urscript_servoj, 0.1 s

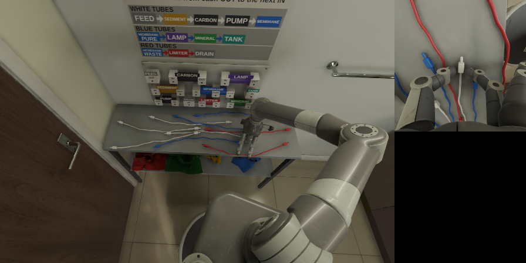R joints 31 92 59 91 106 -69 78, 606 109 803, 1 0 -100, -100 -6 -1, 19, tips 0 -22 175, 30 125 157, 0 20 177, -30 125 157. Torso joints 929. Base. Head 22 60. Camera 1 181 1782, 47 19 -86, 37 -93 0
servoj([0.5349, 1.6016, 1.0299, 1.5868, 1.8486, -1.2077, 1.3536])
rq_move(223)
set_thumb([0.000, -0.022, 0.175])
set_index([0.030, 0.125, 0.157])
set_middle([0.000, 0.020, 0.177])
set_ring([-0.030, 0.125, 0.157])
set_torso([0.929])
set_base([0.000, 0.000, 0.0000])
set_head([0.3825, 1.0435])

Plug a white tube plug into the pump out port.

servoj([0.5238, 1.6093, 1.0235, 1.5726, 1.8545, -1.2127, 1.3476])
rq_move(251)
set_thumb([0.000, -0.015, 0.173])
set_index([0.030, 0.116, 0.165])
set_middle([0.000, 0.009, 0.174])
set_ring([-0.030, 0.116, 0.165])
set_base([0.000, 0.000, 0.0005])
